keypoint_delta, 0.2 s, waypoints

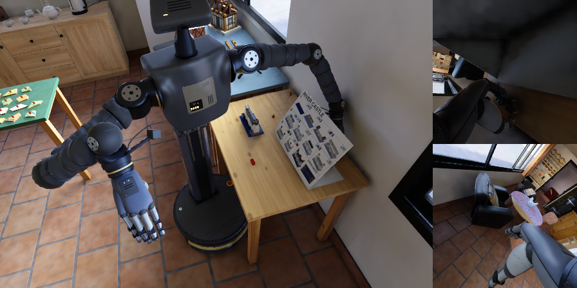R -214 574 305, 0 100 0, 48 0 -87, 96, tips 15 -12 123, 21 106 124, 4 106 125, -13 107 122, -28 104 102. L 540 1039 912, 34 94 -4, 42 -11 90, 41, tips 15 -19 124, 23 -75 125, 6 -75 125, -10 -40 66, -21 -40 59. Base. Camera 1075, -6 73 68, 100 8 0

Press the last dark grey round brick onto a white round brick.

R500500501 L500516500498500496502500504t500500500i500500500m501500500r500499499l500500500 B500500499
